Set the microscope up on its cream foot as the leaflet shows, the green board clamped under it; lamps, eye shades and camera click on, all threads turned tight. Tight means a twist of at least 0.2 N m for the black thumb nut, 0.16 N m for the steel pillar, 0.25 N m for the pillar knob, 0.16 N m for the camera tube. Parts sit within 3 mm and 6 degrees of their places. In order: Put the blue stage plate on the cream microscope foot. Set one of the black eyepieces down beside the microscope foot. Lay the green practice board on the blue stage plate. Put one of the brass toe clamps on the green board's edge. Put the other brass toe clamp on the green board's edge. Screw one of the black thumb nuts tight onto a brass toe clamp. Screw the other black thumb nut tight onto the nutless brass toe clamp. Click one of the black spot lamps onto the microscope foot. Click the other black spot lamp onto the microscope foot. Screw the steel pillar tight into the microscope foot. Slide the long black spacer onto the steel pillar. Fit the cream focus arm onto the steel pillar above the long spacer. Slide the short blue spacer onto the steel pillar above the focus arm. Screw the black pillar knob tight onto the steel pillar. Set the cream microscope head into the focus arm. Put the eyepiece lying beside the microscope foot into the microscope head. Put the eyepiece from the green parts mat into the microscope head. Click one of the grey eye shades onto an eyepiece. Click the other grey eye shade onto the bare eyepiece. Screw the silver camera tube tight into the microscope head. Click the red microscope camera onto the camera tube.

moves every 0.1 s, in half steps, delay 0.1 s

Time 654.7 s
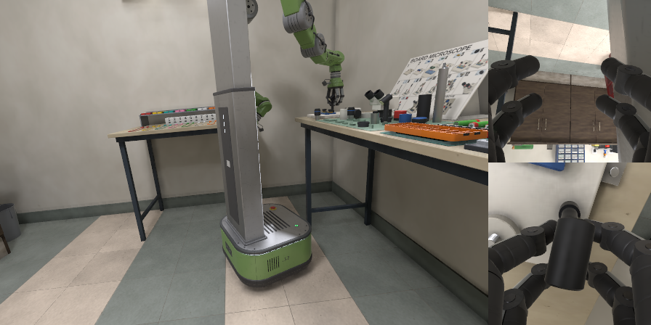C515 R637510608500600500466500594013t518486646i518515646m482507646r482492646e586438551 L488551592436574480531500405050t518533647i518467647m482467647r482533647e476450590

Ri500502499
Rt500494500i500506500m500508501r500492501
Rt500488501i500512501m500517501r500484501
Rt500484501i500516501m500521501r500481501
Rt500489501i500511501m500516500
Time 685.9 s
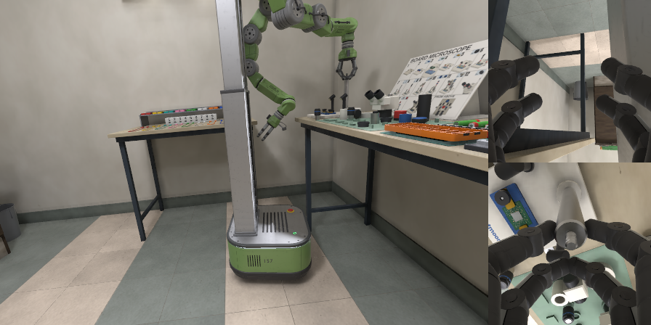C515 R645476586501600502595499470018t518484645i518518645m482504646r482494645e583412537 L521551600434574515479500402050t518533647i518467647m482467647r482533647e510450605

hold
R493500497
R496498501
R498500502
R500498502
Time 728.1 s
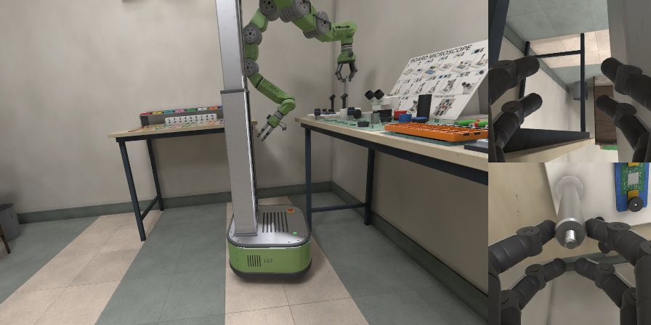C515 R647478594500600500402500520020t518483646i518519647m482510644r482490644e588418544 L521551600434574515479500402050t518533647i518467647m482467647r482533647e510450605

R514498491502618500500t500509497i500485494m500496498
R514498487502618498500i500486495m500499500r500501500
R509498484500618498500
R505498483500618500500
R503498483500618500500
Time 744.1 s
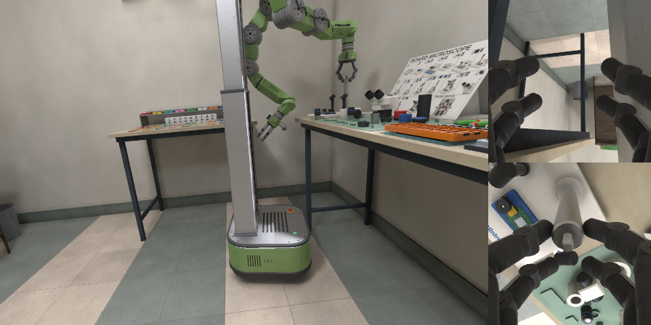C515 R644478585500600500590500456022t518480647i518518647m482517647r482483647e584416537 L521551600434574515479500402050t518533647i518467647m482467647r482533647e510450605

Rm500495500r500505500
Rm500495500r500505500
Rm500495500r500505500
Rm500495500r500505500
Rm500495500r500505500
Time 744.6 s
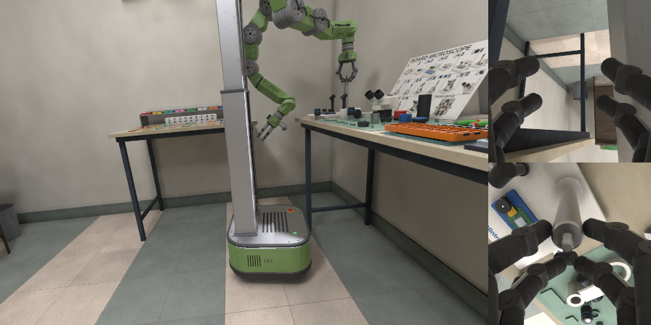C515 R644478585500600500590500456024t518479647i518518647m482510647r482490647e584416537 L521551600434574515479500402050t518533647i518467647m482467647r482533647e510450605

Rm500495500r500505500
Rt500509497i500485495m500488494r500512494
Rt500521491i500470485m500473483r500526483
R498500498500502500500t500530484i500458473m500462470r500538470
R492498502500538500500i500458473
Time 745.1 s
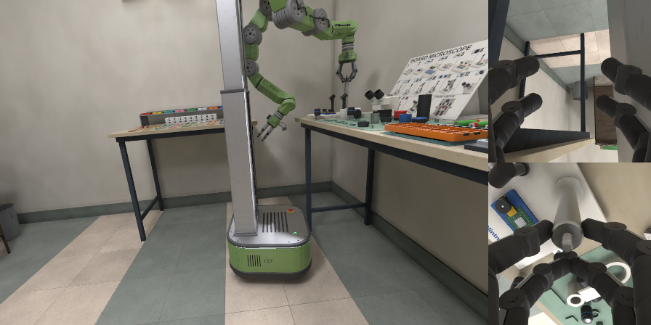C515 R644479585500600500589500455018t518482646i518516646m482505645r482495645e584416537 L521551600434574515479500402050t518533647i518467647m482467647r482533647e510450605

R487498505500584498500t500529485r500537472
R486498509500610498500m500463472
R486496513500616500500
R491496514502618500500
R495498515502618500500
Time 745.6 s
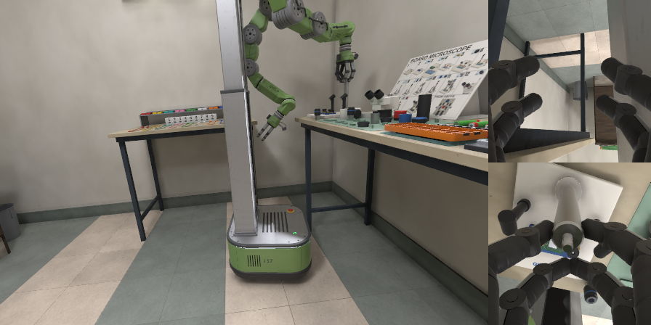C515 R642479588500600500527500404018t518482645i518516646m482504645r482495645e582420538 L521551600434574515479500402050t518533647i518467647m482467647r482533647e510450605

R497496517500618500500
R501496516500618500500
R505498513500616498500
R509498513500618498500
R512496510500618500500
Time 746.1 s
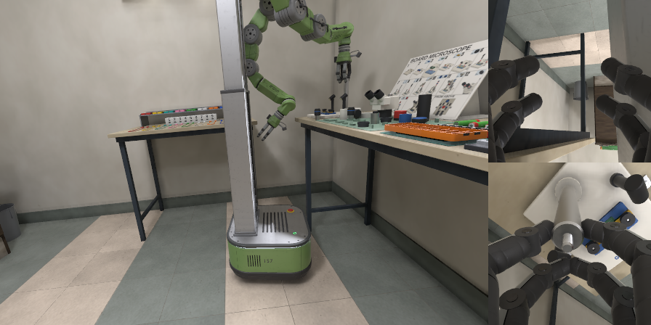C515 R643479592500600500427500432018t518482645i518516646m482504645r482495645e584421542 L521551600434574515479500402050t518533647i518467647m482467647r482533647e510450605

R513496505502614500500
R509496502502578498500
R502496500500532498500
hold
hold
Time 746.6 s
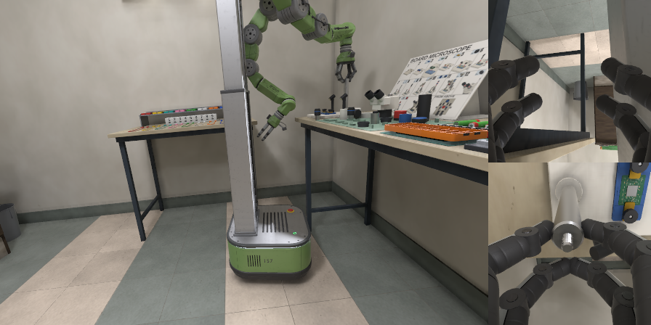C515 R645479594500600500400500493018t518482645i518516646m482504645r482495645e586420543 L521551600434574515479500402050t518533647i518467647m482467647r482533647e510450605

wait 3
R498494500
hold
hold
R504494499500550500500
R512494500500598500500
R514494497500616500500
R511494494500610498500
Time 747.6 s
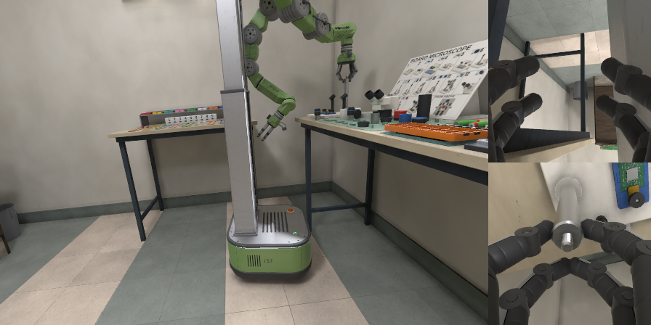C515 R647479594500600500404500528018t519482645i518516646m482504645r482495645e588419544 L521551600434574515479500402050t518533647i518467647m482467647r482533647e510450605

R505494495500572498500
hold
R498494500500504500500
hold
hold
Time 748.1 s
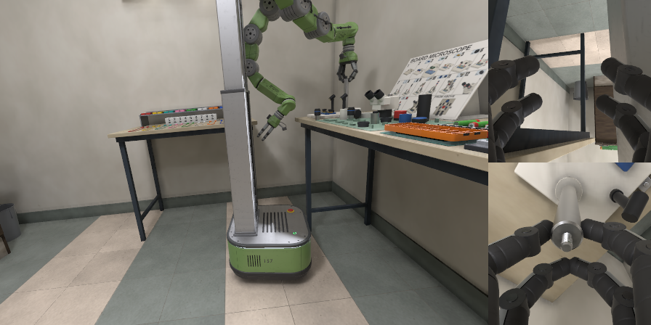C515 R649479593500600500431500573018t519482645i518515646m482504645r482495645e589418544 L521551600434574515479500402050t518533647i518467647m482467647r482533647e510450605

R500494498500526500500
R503494495500554500500
R503494493500566500500
R503494493500562500500
R501494496500538500500
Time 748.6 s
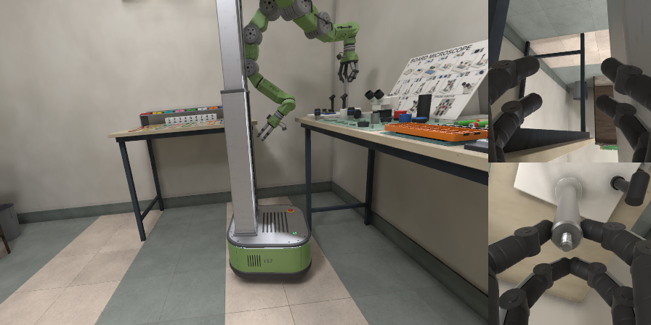C515 R650479592500600500458500591018t519482646i518515646m482504645r482495645e589419543 L521551600434574515479500402050t518533647i518467647m482467647r482533647e510450605

hold
R498494502502502500500
hold
hold
R499494496500532500500
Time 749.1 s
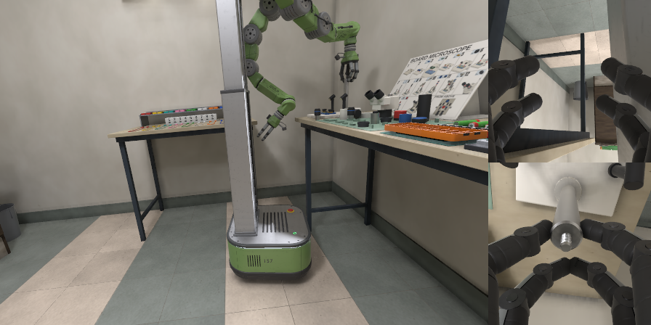C515 R650479591500600500474500597018t519481646i518515646m482504645r482495645e590419543 L521551600434574515479500402050t518533647i518467647m482467647r482533647e510450605

R501494494500560500500
R501494496500546500500
hold
hold
hold
